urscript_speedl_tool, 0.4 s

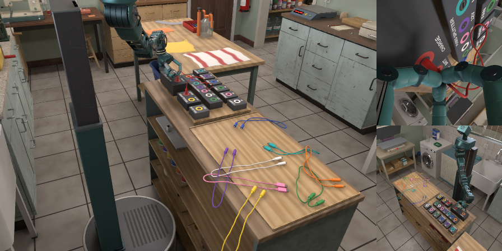R -54 719 1631, 62 64 -45, 49 -77 -41, 0, tips 0 -5 134, 9 5 138, -9 5 138. Base. Camera 1717, 1 54 84, 100 -1 0

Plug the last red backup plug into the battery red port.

speedl(in_tool([0.001, 0.021, -0.017, 0.00, 0.00, 0.00]), a=5)
rq_move(251)
set_thumb([0.000, 0.000, 0.000])
set_index([0.000, 0.000, 0.000])
set_middle([0.000, 0.000, 0.000])
set_base([0.000, 0.000, 0.000])
